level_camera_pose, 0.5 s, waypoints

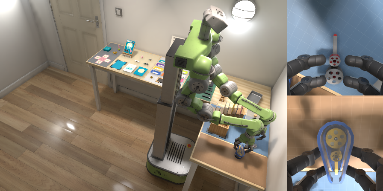R 722 1250 835, 0 100 0, -91 0 42, 43, tips 18 -28 145, 18 31 146, -18 23 146, -18 -21 146. L 844 1257 929, -1 100 0, 100 1 9, 27, tips 18 21 131, 18 -21 131, -18 -21 131, -18 21 131. Base. Camera 1301, 2 68 74, 100 -3 0
R680813459500600500409500542043t500500500i500500500m500500500r500500500 L711814482499600500600501509027t500500500i500500500m500500500r500500500 B500500500

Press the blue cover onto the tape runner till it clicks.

R681815459500600500409500542028t500531487i500454478m500456475r500541479 L711814482500600500600500509026t500501500
